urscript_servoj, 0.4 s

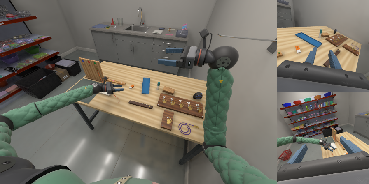R joints 32 15 -9 136 -106 78 -8, 602 -33 538, 30 94 -16, 95 -30 1, 110. L joints 33 60 -52 103 -43 27 -79, 763 259 153, 44 -86 -25, -89 -46 4, 40. Torso joints 771. Camera 142 17 752, 70 11 -71, 16 -99 0
servoj([0.5667, 0.2600, -0.1616, 2.3736, -1.8446, 1.3670, -0.1355]) # right
rq_move(0) # right
servoj([0.5691, 1.0497, -0.9161, 1.7971, -0.7513, 0.4731, -1.3766]) # left
rq_move(163) # left
set_torso([0.771])

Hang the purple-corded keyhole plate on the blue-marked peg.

servoj([0.5654, 0.2600, -0.1619, 2.3754, -1.8450, 1.3669, -0.1356]) # right
servoj([0.7513, 0.9389, -1.0894, 1.8077, -0.9592, 0.7205, -1.2957]) # left
